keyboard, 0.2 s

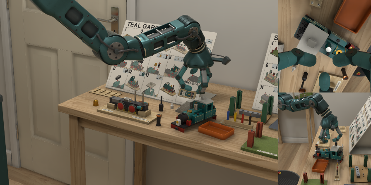R 204 521 1490, -1 100 1, -70 0 -71, 30, tips 0 -24 136, 20 12 136, -20 12 137. Base. Camera 1433, 1 33 94, 100 -2 0

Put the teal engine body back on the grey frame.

> d5 s1 e2 x1
